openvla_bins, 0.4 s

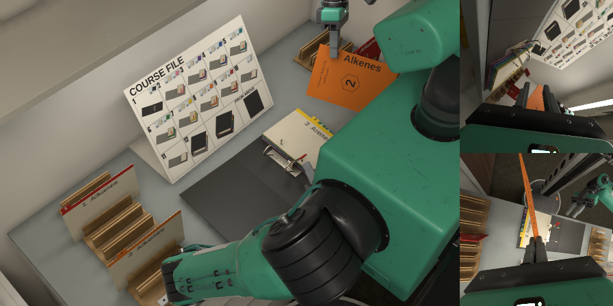R 271 -260 1393, 7 90 44, -37 43 -82, 2. L 205 45 1367, -25 -67 70, -51 -52 -68, 28. Base. Camera 2086, 0 -61 -79

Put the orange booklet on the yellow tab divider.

110 154 154 96 154 201 0 173 130 147 204 144 109 65 128 128 128
